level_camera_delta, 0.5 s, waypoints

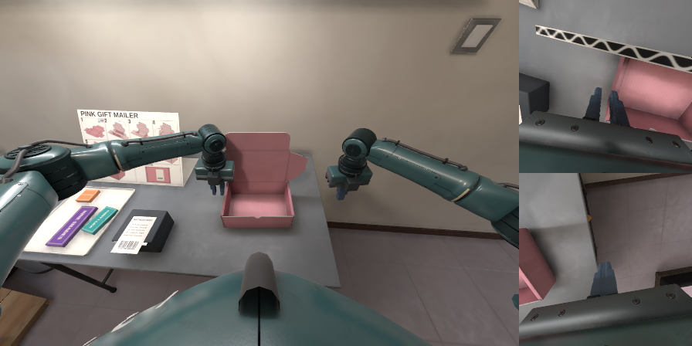R 268 453 360, 10 99 1, 99 -10 1, 0. L -142 457 384, -8 100 -1, 100 8 1, 16. Base. Head 0 44. Camera 564, 0 69 72, 100 0 0

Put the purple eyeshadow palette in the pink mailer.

R500500500500500500501 L416495485500500491556 B500500500
